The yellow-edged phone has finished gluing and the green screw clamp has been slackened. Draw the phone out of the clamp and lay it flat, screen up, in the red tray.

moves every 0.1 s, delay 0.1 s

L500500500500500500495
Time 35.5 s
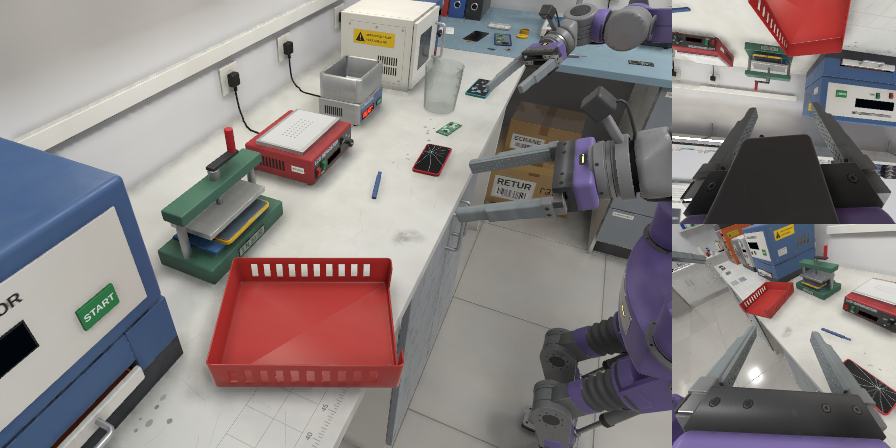C538 R588600493425537446455531584080e713561460 L540585376419543540465519408080e674562413

L497503503498501501500
L492507507495502503490
L486512512492503505500
L483516517489505507495
L480519521487505508500
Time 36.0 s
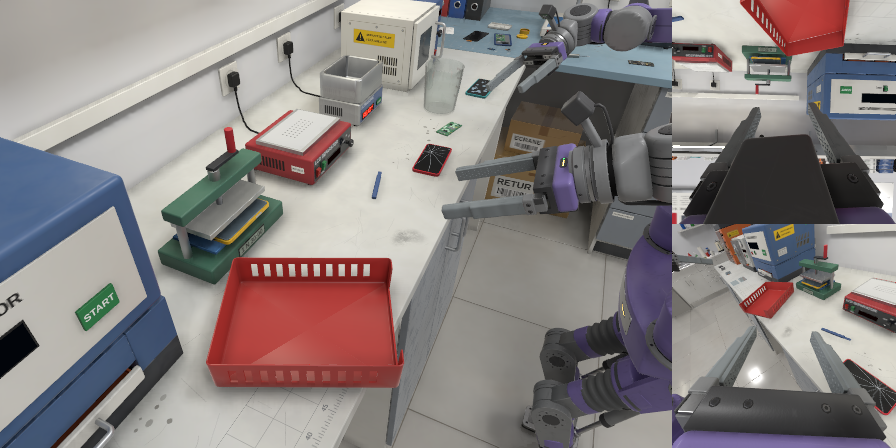C538 R588600493425537446455531584080e713561459 L536589380418542539461508408065e675562412

L478520522486505509495
L477521523485505510500
L477521524485505510495
L477521524485505509500
L476521524485504509495
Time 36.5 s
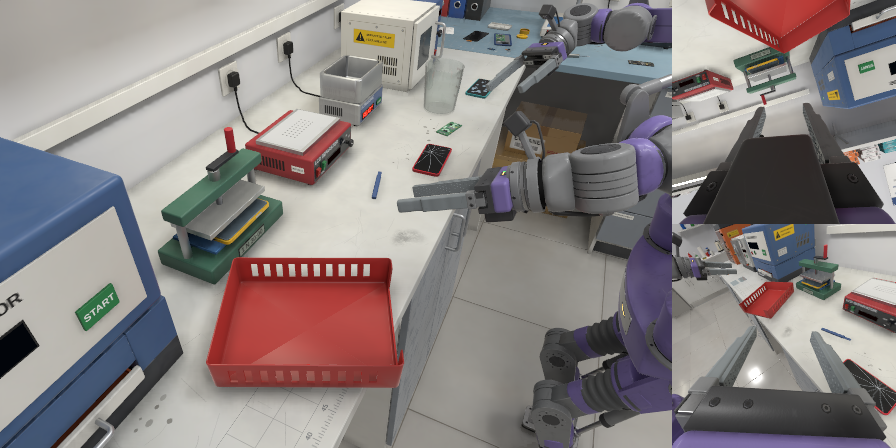C538 R588600493425537446455531584080e713561459 L523601393414537536453476415055e674561405

L476521524485504510500
L476522525485504510496
L476522525485503510500
L476521525484502510495
L476521525484501510500
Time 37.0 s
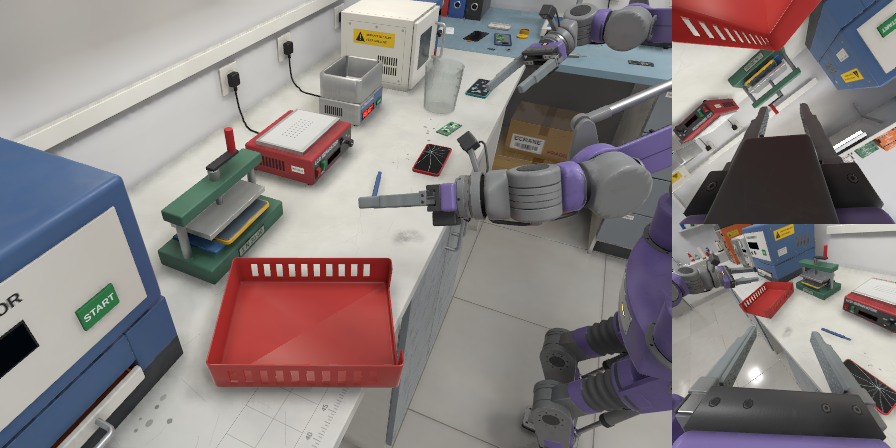C538 R588600493425537446455531584080e713561459 L510613407410530532456444430041e664559399

L476522525485501510495
L476522525485501509500
L475522525484500509495
L475522526484499510500
L476523526485498510495
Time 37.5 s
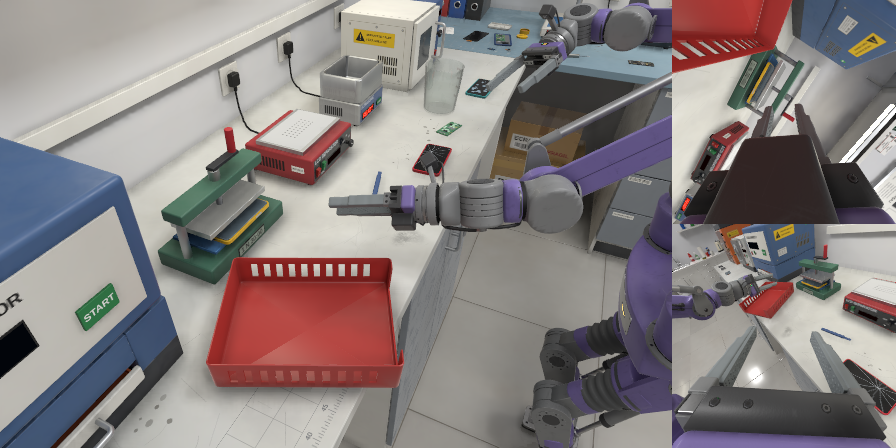C538 R588600493425537446455531584080e713561459 L496625421406521525469418451031e646561398

L476523525485498509500
L476523524484497509495
L476523523484496509500
L475524523484495508495
L475525522484494507500
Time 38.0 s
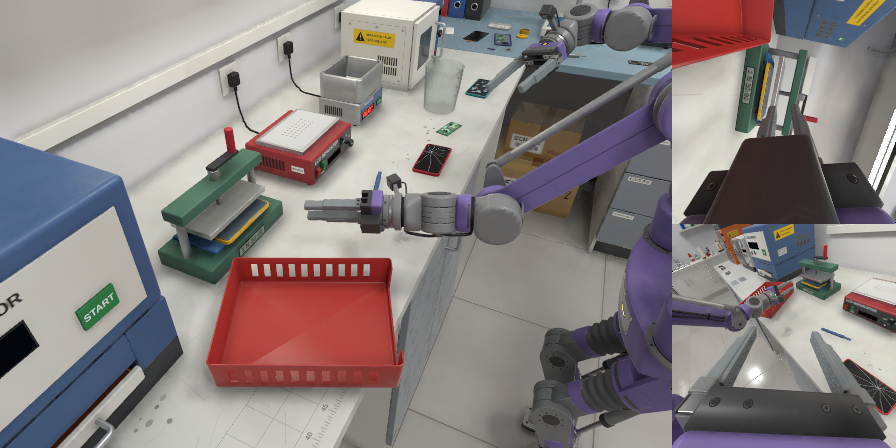C538 R588600493425537446455531584080e713561459 L483638435402509515488403477016e624570405

L476526521485494507500
L476525518488494506500
L474524514491495504500
L474516508495497502500
L476507503
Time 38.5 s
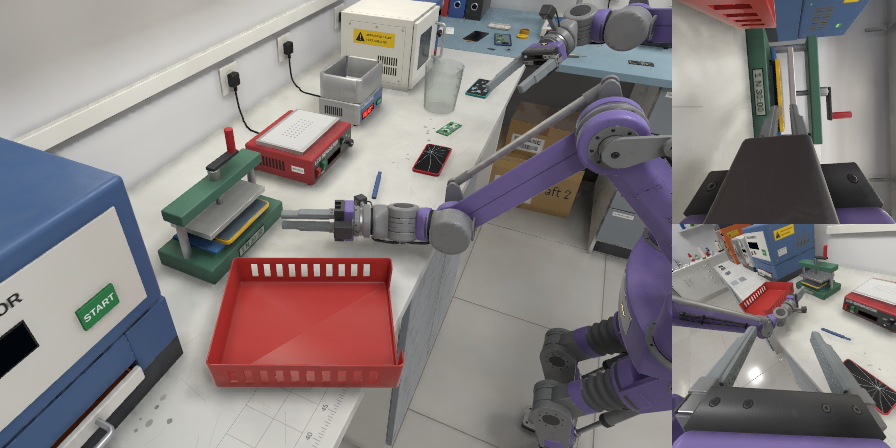C538 R588600493425537446455531584080e713561459 L469651445400500504500400499016e606587415

L482501500
L488500500
L493499501
hold
L499500500
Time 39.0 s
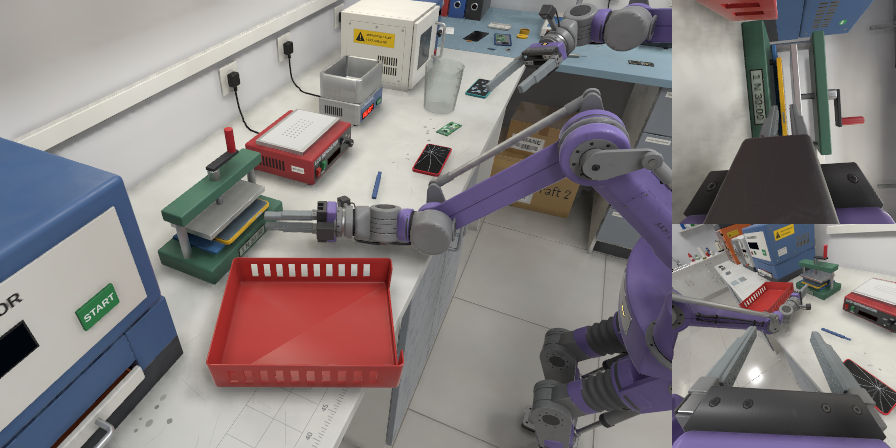C538 R588600493425537446455531584080e713561459 L461652445400500503500400500016e601593416

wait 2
L499500500
L492501500
L484501501499500500500
L482501501
L485501500
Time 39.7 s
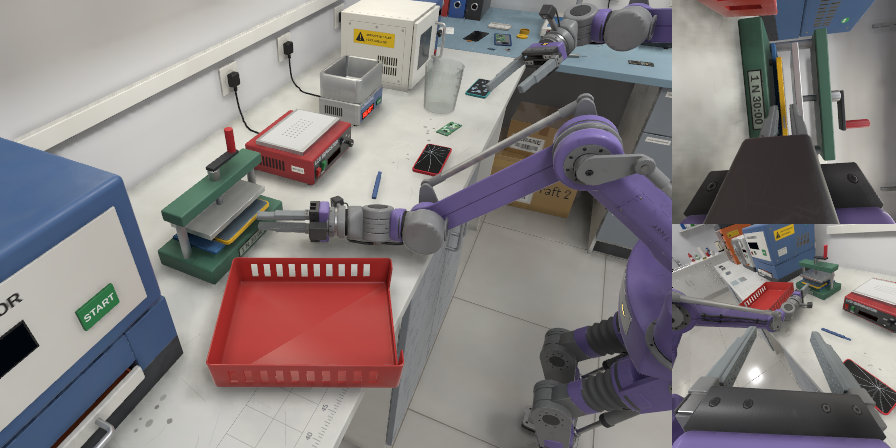C538 R588600493425537446455531584080e713561459 L457652446400500503500400501016e599595417

L489500500
L493499500
L497500500
L499500500
hold
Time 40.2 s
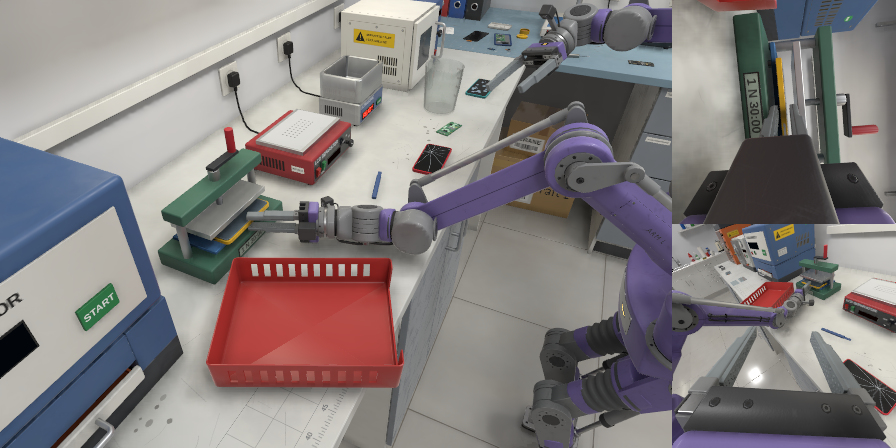C538 R588600493425537446455531584080e713561459 L452652446400500503500400501016e597599417

hold
L500500500500500500484
hold
hold
hold
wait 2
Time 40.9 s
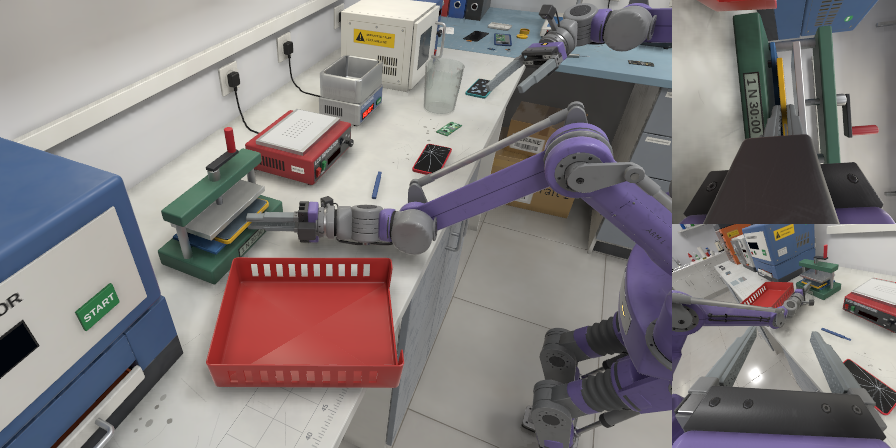C538 R588600493425537446455531584080e713561459 L452652446400500503500400500008e597599417

hold
L501498500499500498500
L501496500498500495500
L503494499497500494500
L505494497497500494500
L508494496497500494500
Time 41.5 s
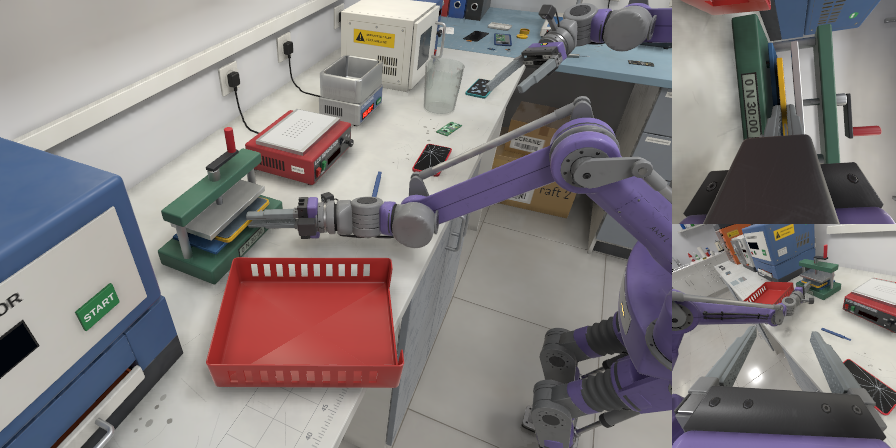C538 R588600493425537446455531584080e713561460 L453651445400506503494400503008e599596416

L513493494497500495500
L525492488498500497500
L534491484
L529486486499500497500
L518481491498500495500
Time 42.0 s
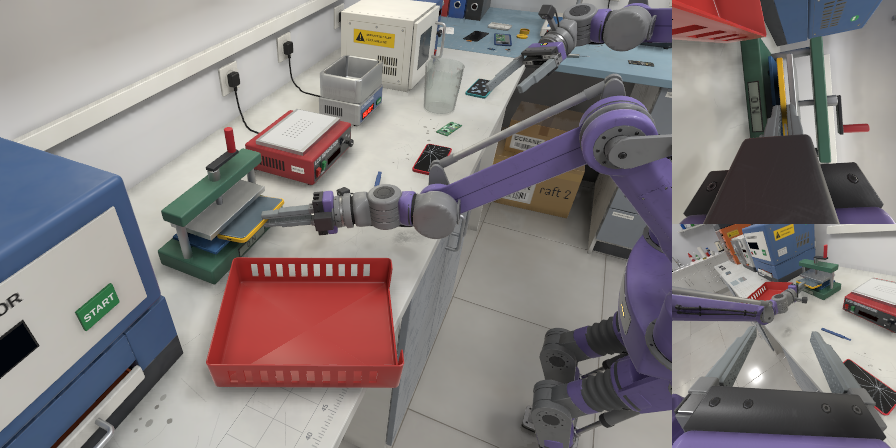C538 R588600493425537446455531584080e713561460 L463647440401514503486401508008e607584413

L509478495498500495500
L505479497498500497500
L503487498499500499500
hold
L500499500500500500500
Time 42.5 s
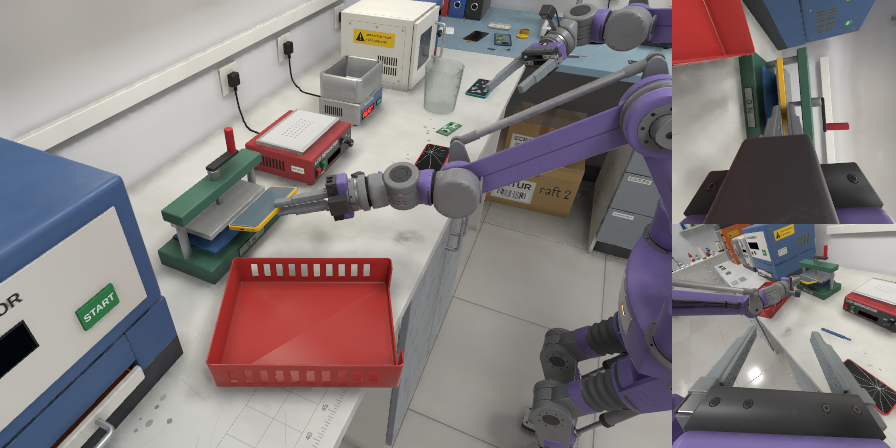C538 R588600493425537446455531584080e713561460 L469637437402522502478403511008e617576409

hold
hold
L502490493500500501500
L505480484499500502500
L510473473497503506500
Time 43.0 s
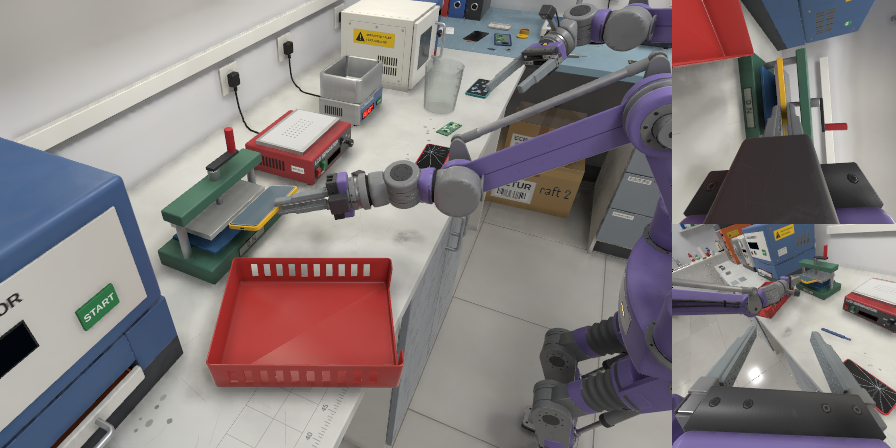C538 R588600493425537446455531584080e713561459 L470636436402522502478403511008e618575409

L512471467495507508500
L510481473495506505500
L507492482497503502500
L505496487498502501500
L505496487498502501500
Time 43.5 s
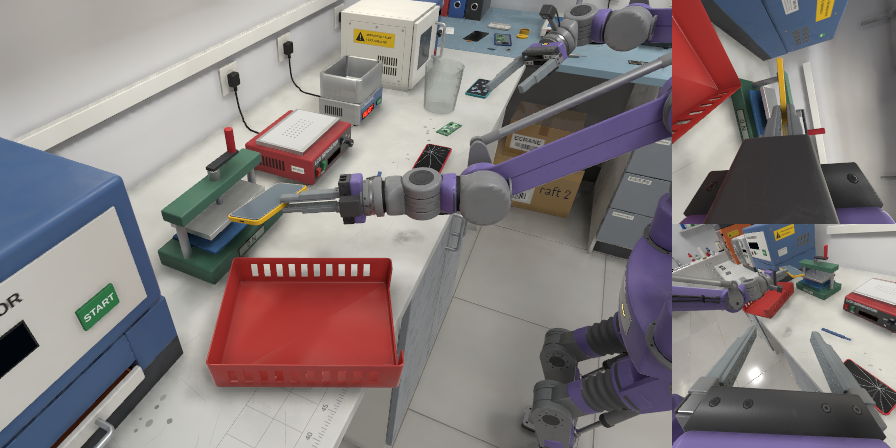C538 R588600493425537446455531584080e713561459 L474625423401514509488403519008e626569403

L505496487498502501500
L505495486498502501500
L505496486497503500500
L508500478496503498500
L512503469494504496500
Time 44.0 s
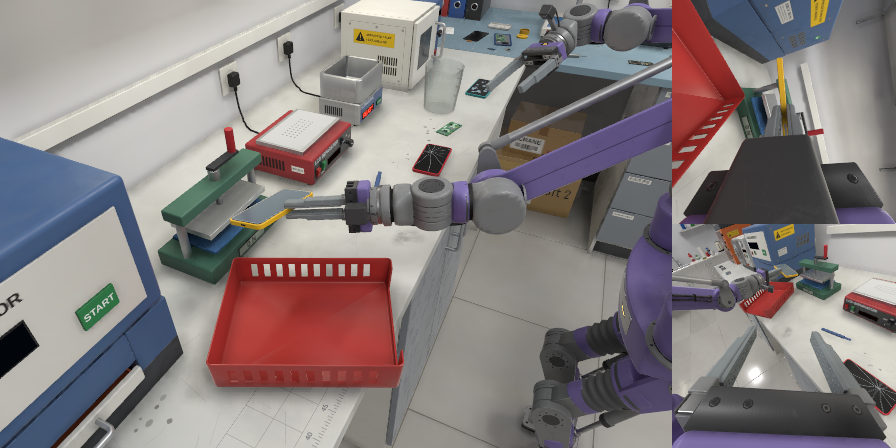C538 R588600493425537446455531584080e713561459 L477623415402514513490404524008e629567400

L514507463493504493500
L515514460493504490500
L515522460493503487500
L514529465493502485500
L512533472493502484500
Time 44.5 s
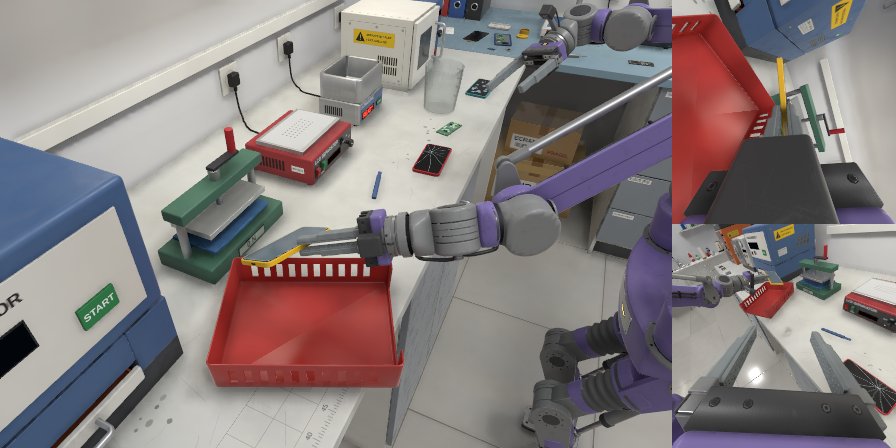C538 R588600493425537446455531584080e713561459 L485629395407531518477410537008e634565396

L509535478494502483500
L507535483495501485500
L505532489496500490500
L503527494498500494500
L502519497499500497500
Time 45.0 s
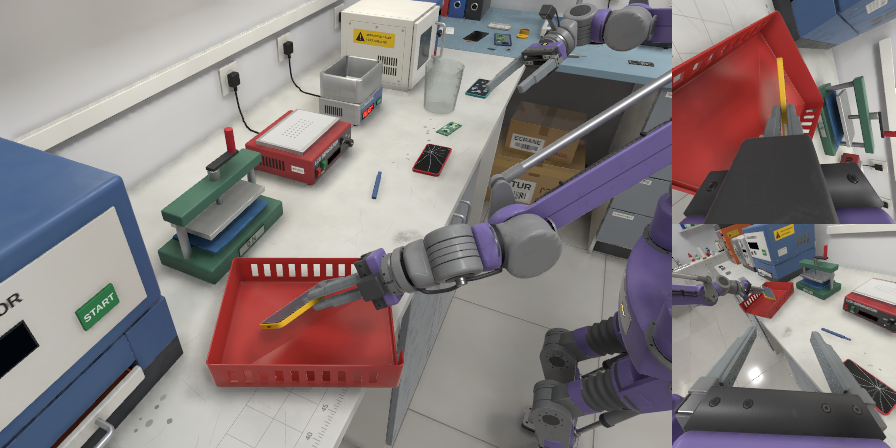C538 R588600493425537446455531584080e713561459 L489648384419557515455424547008e629567393

L501511499
L500506501
L500503501
hold
hold
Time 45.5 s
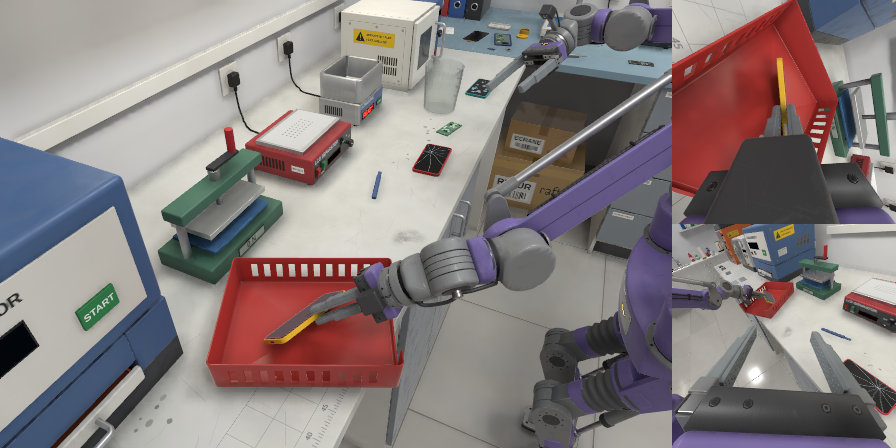C538 R588600493425537446455531584080e713561459 L490654383421559515453425547008e626568393

L501503499499500500509
L502506498
L503509497498501500500
L503509497499501500509
L503509497
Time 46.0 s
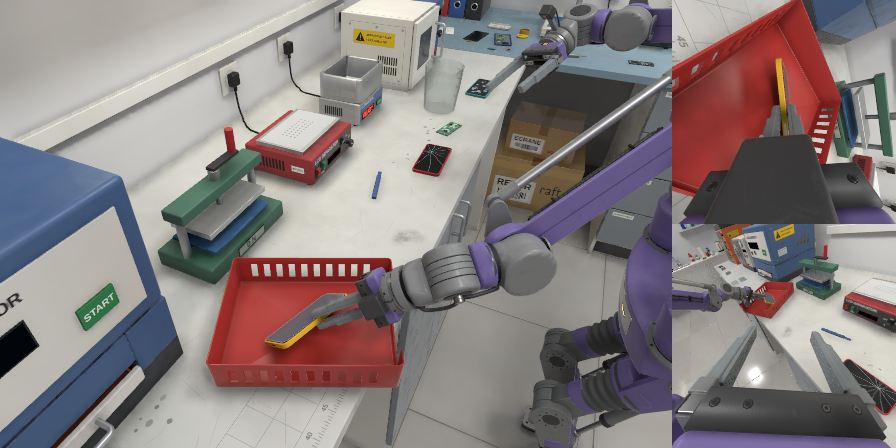C538 R588600493425537446455531584080e713561459 L491657382420559515454425548010e626569392

L503509497499500499509
L502509498
L502508498499500500509
L501506499
L501503499500500500500
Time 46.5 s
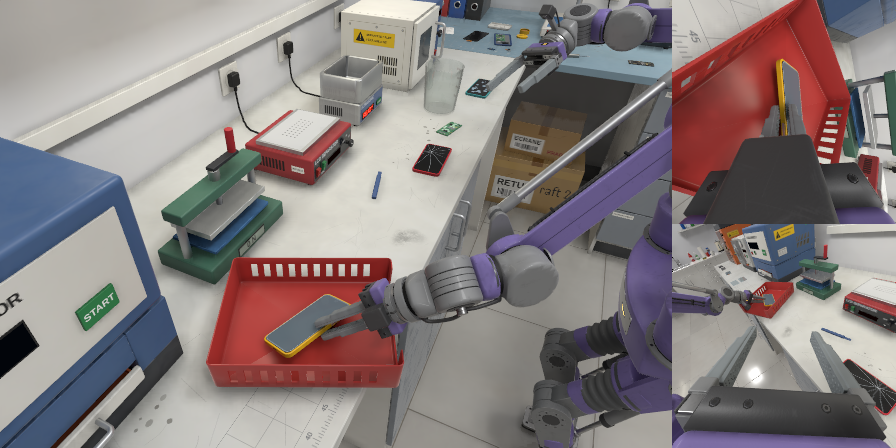C538 R588600493425537446455531584080e713561459 L492661381421559515454426548013e624570392

hold
L500500500
hold
hold
L500500500500500499510
L500500500500500499504
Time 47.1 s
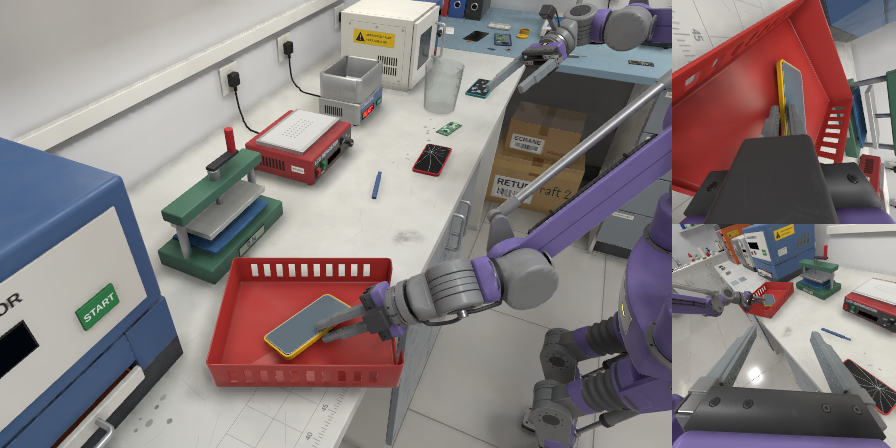C538 R588600493425537446455531584080e713561459 L492662381421559515453426548013e623570391

L503500497
L506498494500500500516
L506488494
L505478494500500500540
L507465494500500500540
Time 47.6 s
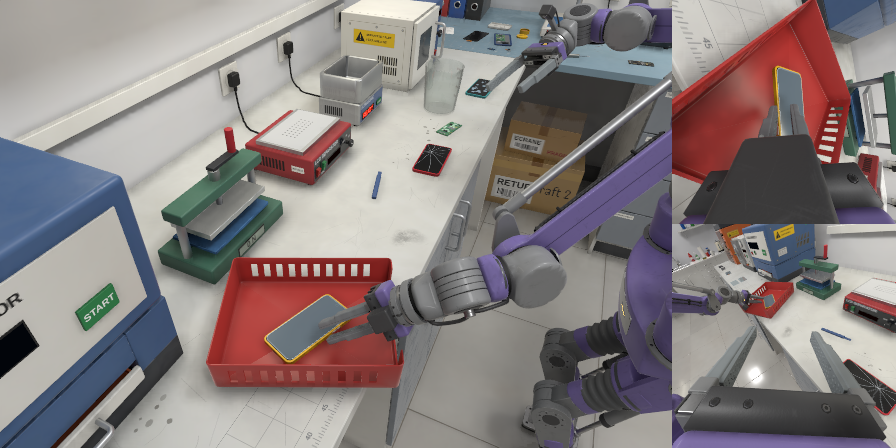C538 R588600493425537446455531584080e713561459 L494659378421560515453426548026e626569391

L508454492500500500540
L510449490500500501533
L511450489
L510459490
L507470492500500500500
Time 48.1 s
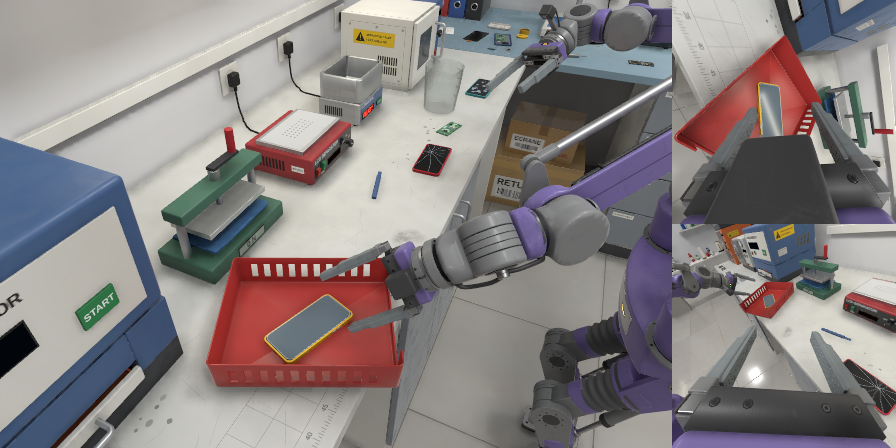C538 R588600493425537446455531584080e713561460 L500634373421560515453426548080e640563394

L504484495
L501495499
hold
hold
hold
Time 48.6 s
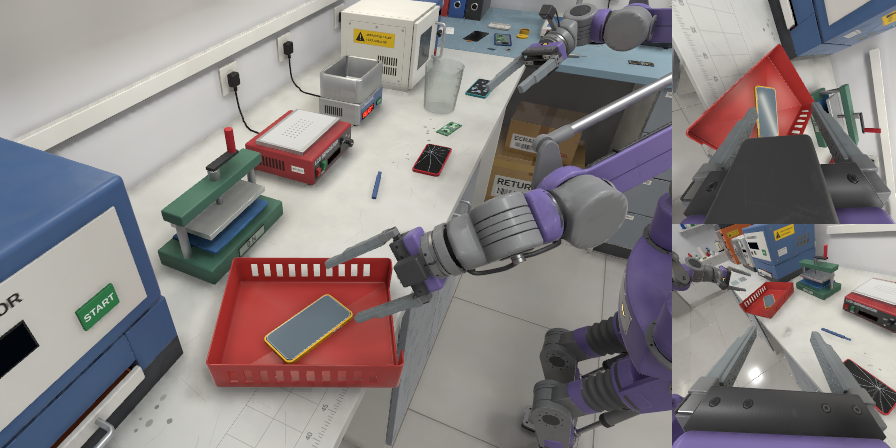C538 R588600493425537446455531584080e713561460 L501628372421560515453426548080e645562395

hold
hold
hold
hold
hold
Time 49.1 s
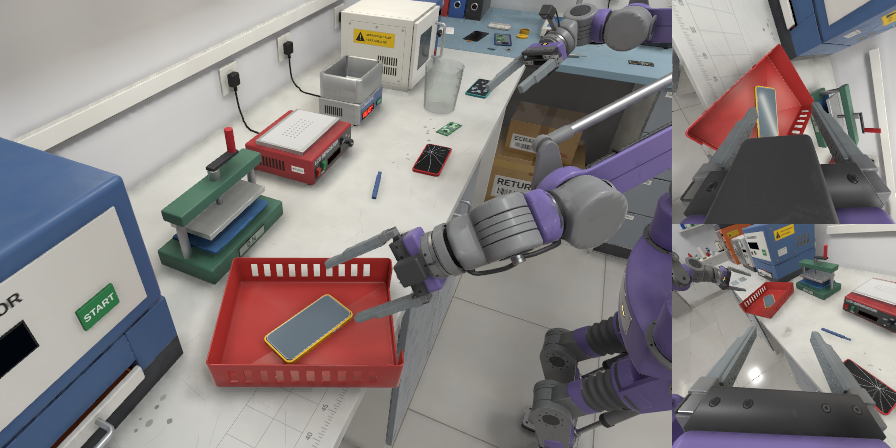C538 R588600493425537446455531584080e713561459 L501628372421560515453426548080e645562395

done
